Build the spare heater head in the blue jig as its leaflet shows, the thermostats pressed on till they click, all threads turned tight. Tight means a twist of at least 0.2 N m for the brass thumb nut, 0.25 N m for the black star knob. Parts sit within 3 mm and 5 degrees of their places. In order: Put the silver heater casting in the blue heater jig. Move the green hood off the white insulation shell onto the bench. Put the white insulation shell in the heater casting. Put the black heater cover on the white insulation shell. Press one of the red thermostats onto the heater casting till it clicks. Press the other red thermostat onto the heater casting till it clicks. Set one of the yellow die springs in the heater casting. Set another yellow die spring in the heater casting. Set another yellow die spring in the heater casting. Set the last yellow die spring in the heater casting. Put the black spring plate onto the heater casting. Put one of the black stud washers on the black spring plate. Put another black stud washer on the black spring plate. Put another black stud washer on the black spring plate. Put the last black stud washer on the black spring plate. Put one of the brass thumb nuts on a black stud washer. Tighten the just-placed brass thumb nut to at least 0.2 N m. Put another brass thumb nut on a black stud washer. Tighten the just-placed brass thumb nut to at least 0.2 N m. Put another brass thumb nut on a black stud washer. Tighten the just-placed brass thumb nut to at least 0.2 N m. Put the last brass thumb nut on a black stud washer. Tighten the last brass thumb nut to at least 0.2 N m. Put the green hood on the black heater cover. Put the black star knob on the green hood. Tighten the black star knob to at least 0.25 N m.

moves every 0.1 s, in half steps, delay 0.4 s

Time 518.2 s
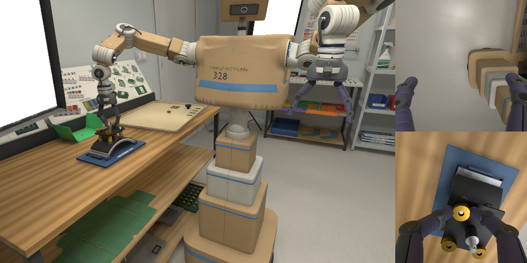C523 R397591497500600500593500463020t500482645i500518646e414497543 L583551399500600500410500543126t500575646i500426647e626471432

hold
R502496501500454500500t500506498i500490497
R502498501500408500500t500499500i500499500
R502498501499388502500t500498500i500502500
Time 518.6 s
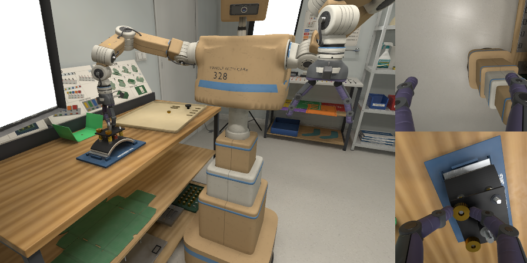C523 R397591497500600500570500428020t500482645i500518646e414498543 L583551399500600500410500543126t500575646i500426647e626471432

R502496501499382502500t500497500i500503500
R503498502502384501500
R502496501502382501500t500499500
R502496501500384500500i500501500
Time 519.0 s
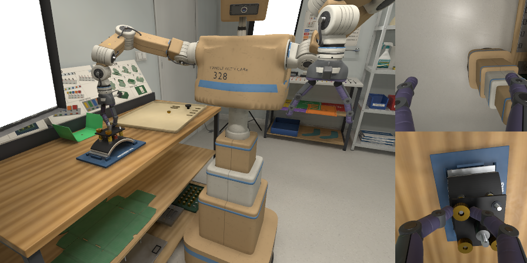C523 R397591497500600500593500463022t500480646i500519647e414496543 L583551399500600500410500543126t500575646i500426647e626471432

R503496502500386500500
R503498502500384500500
R503496500499400502500t500504500i500496500e504492491
R503496500498476499500t500503500i500494499
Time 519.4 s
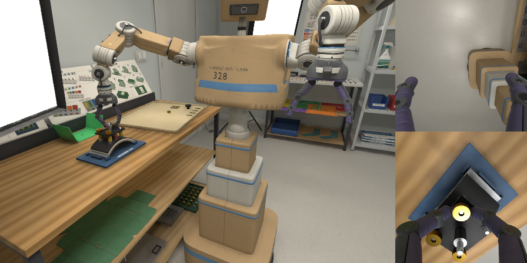C523 R397591497500600500590500544027t500478646i500522647e416492541 L583551399500600500410500543126t500575646i500426647e626471432

R503496502500562500500t500503500i500496500
R502498504500606500500t500502499i500494498
R502498501500616500500t500508497i500487495
R502496501500618500500t500512495i500481492
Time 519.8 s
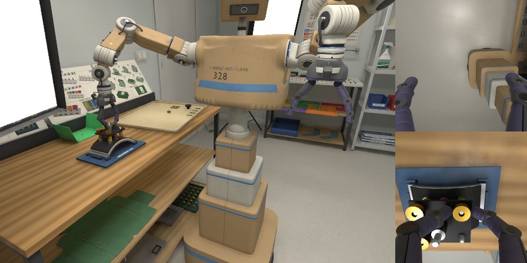C523 R397591496500600500538500592024t500480646i500521647e416490540 L583551399500600500410500543126t500575646i500426647e626471432

R503496500500618500500
R503496500500616500500t500512496i500482493
R502496501500614500500
R502496501500616500500
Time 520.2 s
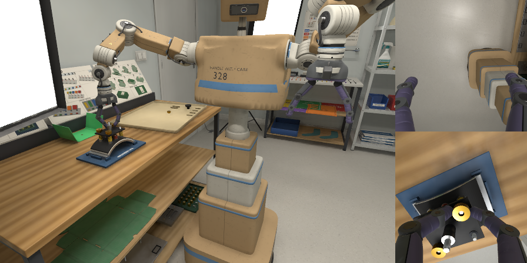C523 R397591497500600500594500534020t500482645i500518646e415494542 L583551399500600500410500543126t500575646i500426647e626471432

R503496500500608500500
R502496501500572500500
R503496502500528500500
R503496502
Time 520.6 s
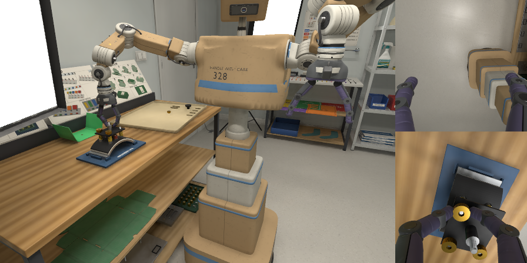C523 R397591497500600500593500463019t500482645i500518646e414496543 L583551399500600500410500543126t500575646i500426647e626471432

hold
R503496502500494500500t500509497i500486496
R503496502500458500500t500503499i500495499e499502494
R503496502500420500500t500499500i500501500
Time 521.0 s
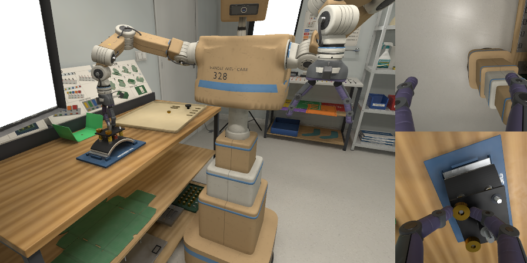C523 R397591496500600500570500428020t500482645i500518646e414497543 L583551399500600500410500543126t500575646i500426647e626471432

R503496502499400502500t500497500i500503500
R503496500499396502500
R502496501500394500500
R502496501500396500500
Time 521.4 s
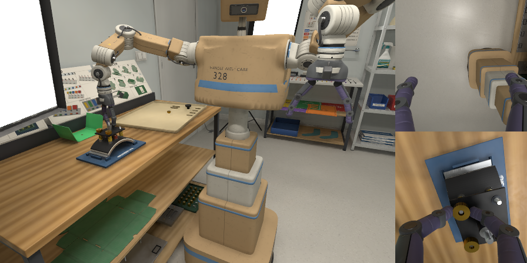C523 R397591497500600500582500443021t500481646i500519646e414497543 L583551399500600500410500543126t500575646i500426647e626471432

R502496501499394502500t500499500
R503496502499394502500e504490491
R503496502500394500500i500501500
R503498502500400500500
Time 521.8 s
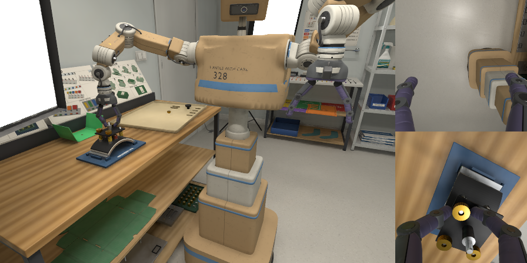C523 R397591497500600500597500523026t500478646i500522646e415494542 L583551399500600500410500543126t500575646i500426647e626471432

R502496501499436502500
Rt500499500
R502496501500496500500
hold
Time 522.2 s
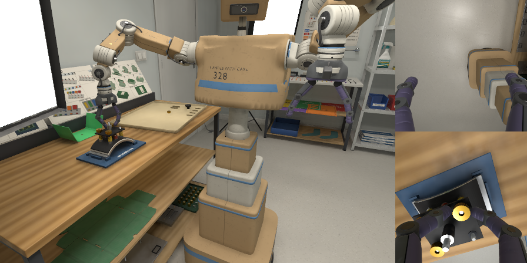C523 R397591497500600500563500577027t500478646i500522646e416491540 L583551399500600500410500543126t500575646i500426647e626471432

hold
Rt500504500i500495500
hold
Rt500504500
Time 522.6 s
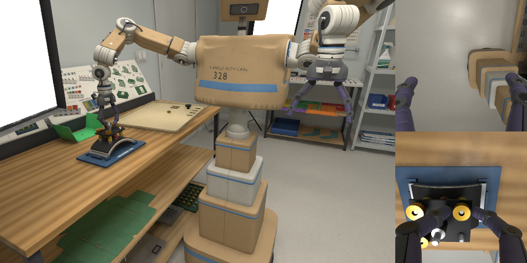C523 R397591497500600500547500588029t500477646i500522646e416490540 L583551399500600500410500543126t500575646i500426647e626471432

Rt500504500i500501500
Rt500505498i500491497
Rt500518492i500471487
Rt500529485i500456473
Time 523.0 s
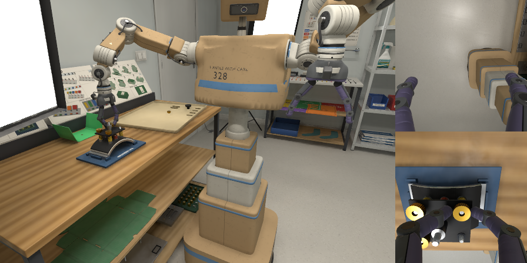C523 R397591497500600500547500588023t500480646i500520647e416490540 L583551399500600500410500543126t500575646i500426647e626471432

Rt500532481i500452467
Rt500532481
hold
Ri500453468
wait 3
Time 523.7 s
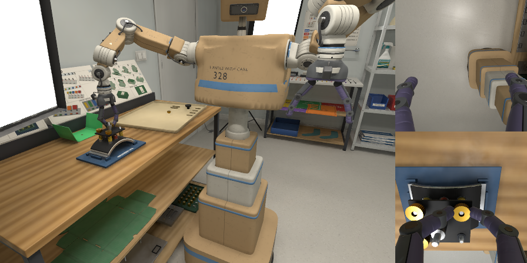C523 R397591497500600500547500588018t500483645i500518646e416491540 L583551399500600500410500543126t500575646i500426647e626471432

hold
R504494501
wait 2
R504494501500510500500
R504494501500526500500
R504494501499538502500
R504494501499542502500
R503494502500544500500
R503494500500546500500
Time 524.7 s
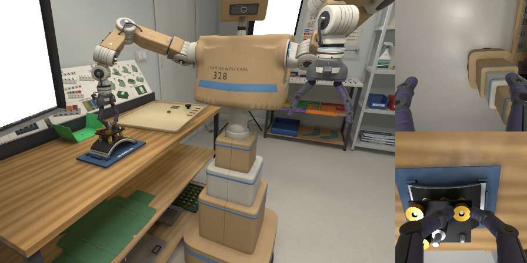C523 R397591497500600500557500582018t500483645i500518646e416491540 L583551399500600500410500543126t500575646i500426647e626471432

R503494500500538500500
R504494501500528500500
R503494502500520500500
R502494501499516502500
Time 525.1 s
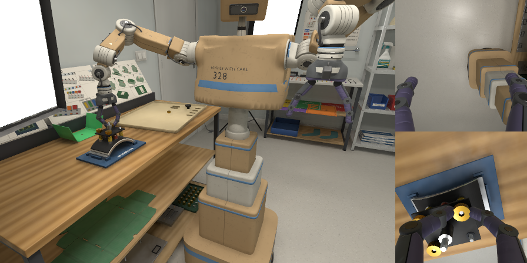C523 R397591497500600500579500561018t500483645i500518646e416492541 L583551399500600500410500543126t500575646i500426647e626471432

R503494500499516502500
R504494501500516500500
R503494500500516500500
R502496501500496500500
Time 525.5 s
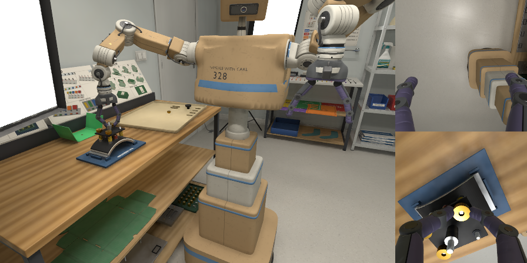C523 R397591497500600500587500550018t500483645i500518646e416492541 L583551399500600500410500543126t500575646i500426647e626471432

hold
hold
hold
hold
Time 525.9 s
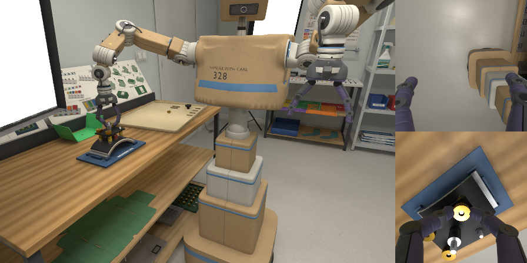C523 R397591497500600500588500548018t500483645i500518646e416493541 L583551399500600500410500543126t500575646i500426647e626471432

R503496502499506502500
R503496502499514502500
R503496502500518500500
R502496501500512500500
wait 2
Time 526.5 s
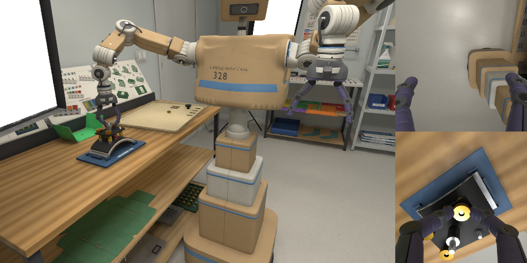C523 R397591497500600500589500547018t500483645i500518646e415493541 L583551399500600500410500543126t500575646i500426647e626471432

Rt500519492i500471486
Rt500502499i500497499
Rt500498500i500502500
Rt500496500i500503500
Ri500503500
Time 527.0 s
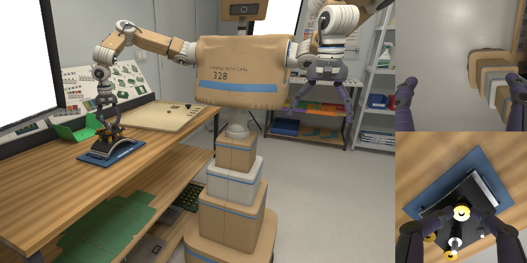C523 R397591497500600500591500541018t500483645i500518646e415493541 L583551399500600500410500543126t500575646i500426647e626471432

Rt500498500
Ri500501500
Rt500499500i500501500
R503488502t500498501i500501500
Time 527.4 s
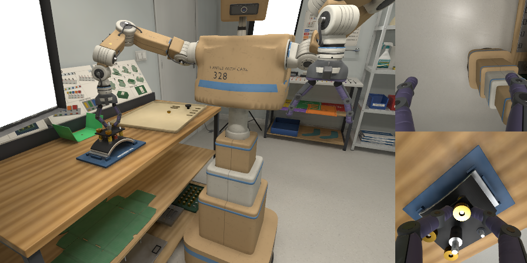C523 R397591497500600500591500540027t500479645i500523646e415493541 L583551399500600500410500543126t500575646i500426647e626471432

R503468502t500498501
R504448505t500498501i500501500
R506434509500502500500
R510430527500510500500t500497500i500503500
R514440558502518501500t500497500
R520458587503526500500e512486581
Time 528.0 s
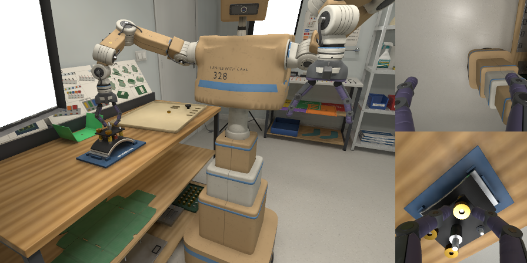C523 R397586497500600499591501540030t500476646i500523647e416490543 L583551399500600500410500543126t500575646i500426647e626471432

R523476607503532500500e520486590
R525488611501534498500e529482592
R527494615501534498500e536484592
R527496615503534500500e543488589
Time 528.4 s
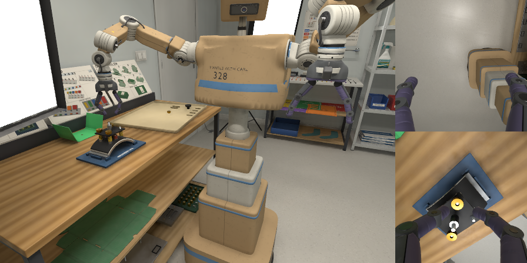C523 R399574507499600499596501530036t500474646i500526647e418486556 L583551399500600501410500543126t500575646i500426647e626471432

R526498612503534500500e549490581
R525498601503530500500
R520498577501524498500
R514498548501514498500
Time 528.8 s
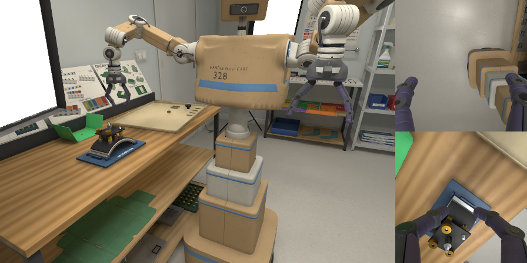C523 R404573530499600499600501507036t500473646i500526647e426484577 L583551399500600501410500543126t500575646i500426647e626471432

R507498520503506500500
hold
hold
hold
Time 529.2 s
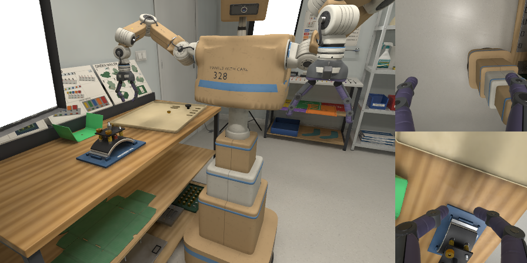C523 R408573546500600499599500489036t500473646i500526647e435482588 L583551399500600500410500543126t500575646i500426647e626471432

B498500500
B491500500
B481500500
R505496506 B471500500
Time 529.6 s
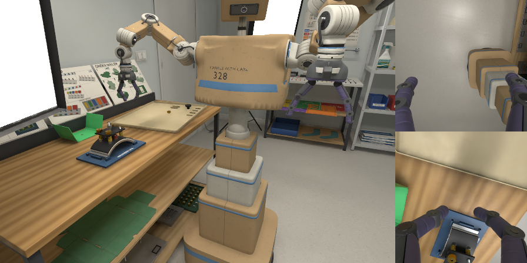C523 R408573546500600500599500489036t500473646i500526647e435482588 L583551399500600500410500543126t500575646i500426647e626471432

B461499500
B451499501
B443499501
B437500500
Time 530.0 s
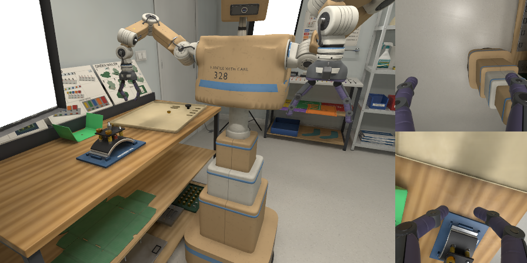C523 R410573551500600501599500489036t500473646i500526647e439481595 L585551403500600501410500543126t500575646i500426647e630471439

B432500500
B428499500
B428499500
B429499500
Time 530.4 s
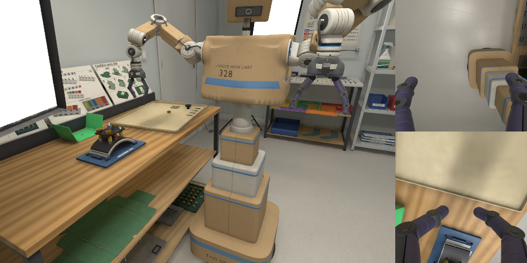C523 R420573573500600500599500489036t500473646i500526647e448481615 L596550426500600500410500543126t500575646i500426647e639471459

B433499501
B437500501
B443500500
B450500500
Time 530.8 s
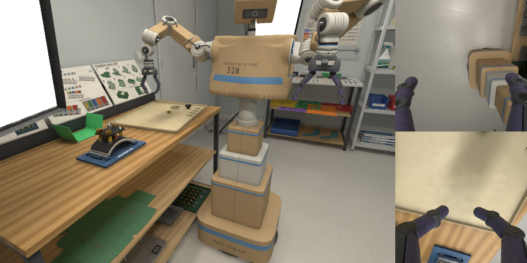C523 R433573600500600500599501489036t500473646i500526647e460481641 L608550453500600500410500543126t500575646i500426647e651471486

B459499500
B471499500
B481500500
hold
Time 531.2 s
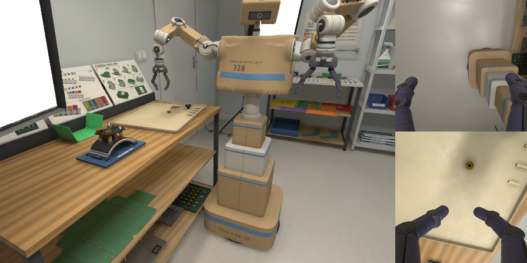C523 R442573619500600501599500489036t500473646i500526647e470482663 L617551472500600500410500543126t500575646i500426647e661471507

hold
hold
hold
hold
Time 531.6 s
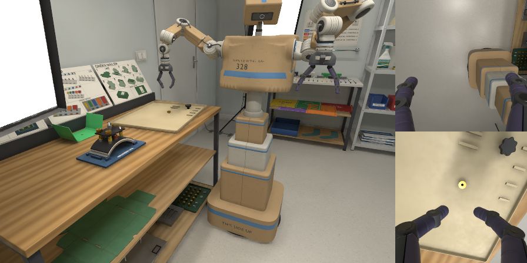C523 R446573629500600500599500489036t500473646i500526647e473482671 L622550483500600500410500543126t500575646i500426647e665471515

hold
hold
hold
R502516501
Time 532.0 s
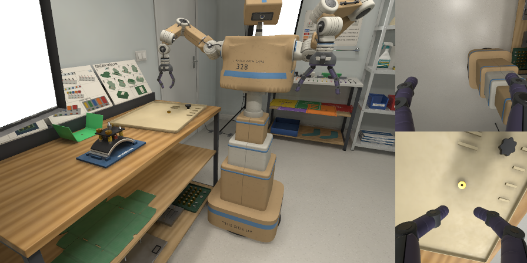C523 R446573629500600501599500489036t500473646i500526647e474481671 L622551482500600500410500543126t500575646i500426647e665471515

R503536502
R503554502
R503564502
R503570502
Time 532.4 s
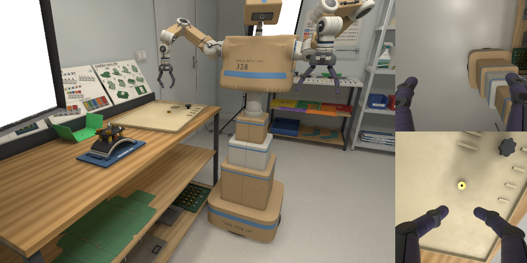C523 R446573629500600501599500489036t500473646i500526647e473482671 L622551482500600500410500543126t500575646i500426647e665471515

R503572502
R503570502
R503568502
R503570502
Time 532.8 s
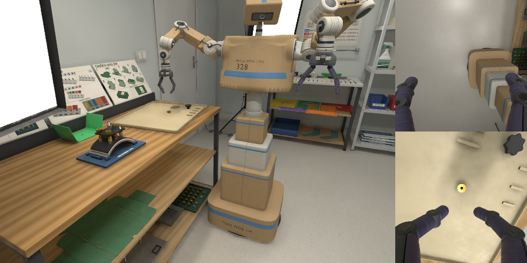C523 R446588629500600501599500489036t500473646i500526647e468489669 L622551482500600500410500543126t500575646i500426647e665471515

R503570502
R503560502
R503548502499498502500
R503538502
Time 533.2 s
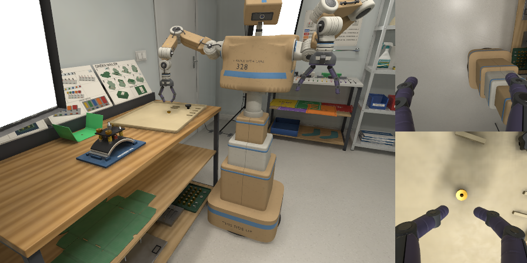C523 R446603629500600501599500489036t500473646i500526647e463497667 L622551482500600500410500543126t500575646i500426647e665471515

R504526501
R503512500
R502502501
hold
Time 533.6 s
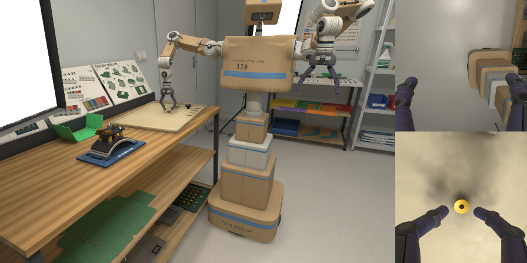C523 R447615629500600500599500490036t500473646i500526647e459504664 L622551482500600500410500543126t500575646i500426647e665471515

hold
Rt500505500i500495500
hold
Rt500505500
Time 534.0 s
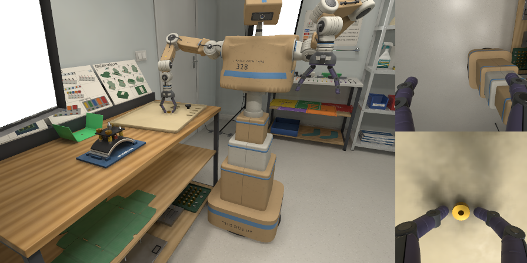C523 R447617629500600500599500490036t500473646i500527646e459505664 L622551482500600500410500543126t500575646i500426647e665471515

Rt500505500i500496500
Rt500505500i500496500
Rt500505500i500496500
Rt500501500i500499500
Rt500505498i500493498
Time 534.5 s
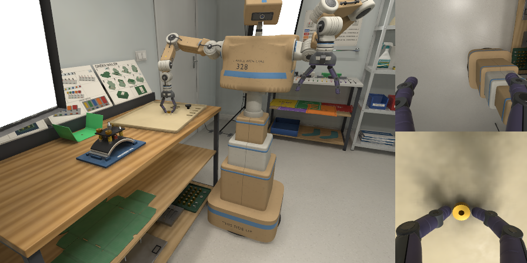C523 R447617629500600500599500490028t500478646i500522646e459505664 L622551482500600500410500543126t500575646i500426647e665471515

Rt500510496i500486495
Rt500514495i500481493
R502488501
R503472500i500481493
